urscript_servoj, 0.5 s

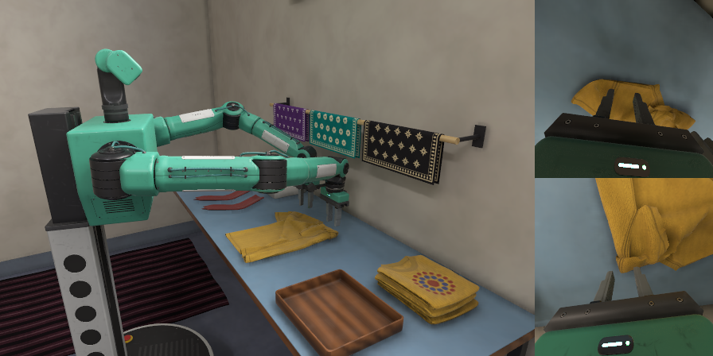R joints 87 9 -102 49 -83 79 -154, 764 -70 74, 0 1 -100, -25 97 1, 36. L joints 99 16 -124 67 112 -65 76, 723 127 67, 0 0 -100, 55 -83 0, 36. Torso joints 614. Base. Camera 278 -1190 637, 20 93 -31, 98 -22 -3
servoj([1.5264, 0.1541, -1.7734, 0.8583, -1.4572, 1.3719, -2.6945]) # right
rq_move(171) # right
servoj([1.7288, 0.2830, -2.1605, 1.1628, 1.9542, -1.1431, 1.3343]) # left
rq_move(172) # left
set_torso([0.614])
set_base([0.000, 0.000, 0.0000])

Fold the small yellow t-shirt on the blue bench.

servoj([1.4981, 0.1508, -1.7809, 0.8512, -1.4694, 1.3454, -2.6955]) # right
servoj([1.6746, 0.2749, -2.1607, 1.1309, 1.9285, -1.1140, 1.3264]) # left
set_base([0.000, 0.000, 0.0001])
